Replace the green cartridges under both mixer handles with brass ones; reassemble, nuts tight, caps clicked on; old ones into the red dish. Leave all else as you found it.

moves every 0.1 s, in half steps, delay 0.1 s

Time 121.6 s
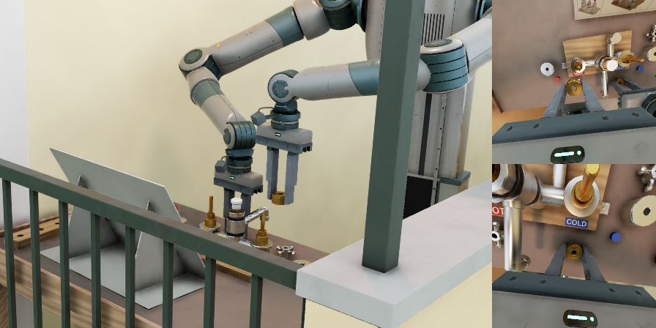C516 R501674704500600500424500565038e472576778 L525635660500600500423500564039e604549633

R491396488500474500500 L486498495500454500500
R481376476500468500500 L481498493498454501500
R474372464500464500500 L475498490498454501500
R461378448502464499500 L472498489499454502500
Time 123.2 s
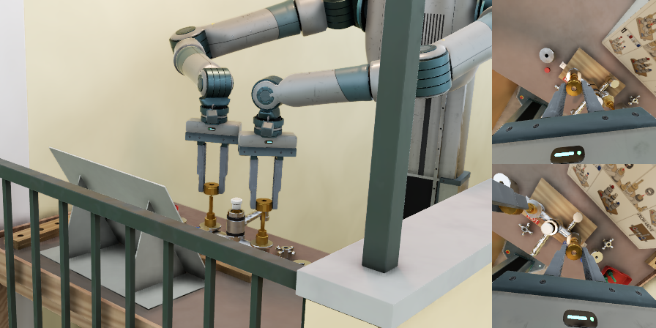C516 R485639684500600500402500518038e466559766 L516639657500600500400500492039e598553640

R502516501 L502516501
R502532501 L504534501
R502546501 L502548501
R502556501 L504556501
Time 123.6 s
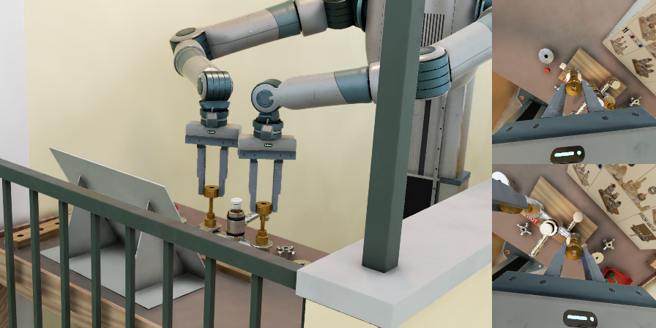C516 R485641684500600500402500518038e466561766 L516641656500600500400500492039e598554641

R502560501 L502558501
R502552501 L502552501
R502538501 L502540501
R502524501 L504524501
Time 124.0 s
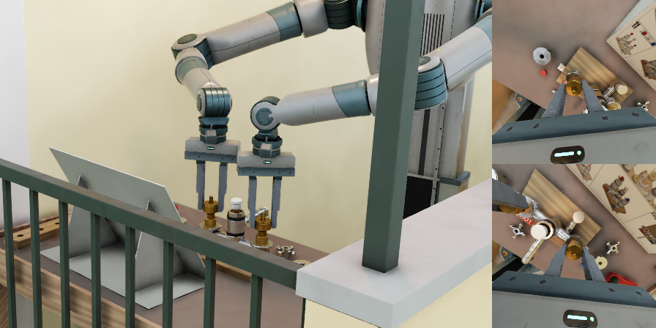C516 R484652684500600500402500518038e468565765 L516651656500600500400500492039e597560644

hold
hold
hold
R502500501500546500500 L504502499500544500500
